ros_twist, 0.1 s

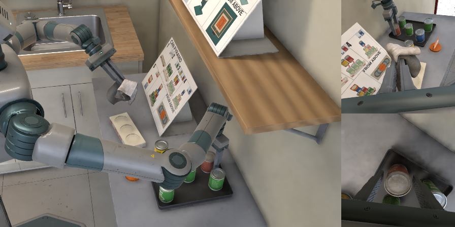R 729 -258 48, 0 -1 -100, 14 -99 0, 74. L 521 121 257, 41 -68 -61, -90 -41 -14, 9. Base. Camera 7 -1086 1225, 40 64 -65, 87 -49 6

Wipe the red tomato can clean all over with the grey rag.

right_twist: {linear: {x: -0.005, y: 0.005, z: -0.005}, angular: {x: 0.00, y: 0.00, z: 0.00}}
right_gripper: {position: 0.074}
left_twist: {linear: {x: 0.000, y: 0.000, z: 0.000}, angular: {x: 0.00, y: 0.00, z: 0.00}}
left_gripper: {position: 0.006}
cmd_vel: {linear: {x: 0.000, y: 0.000}, angular: {z: 0.00}}
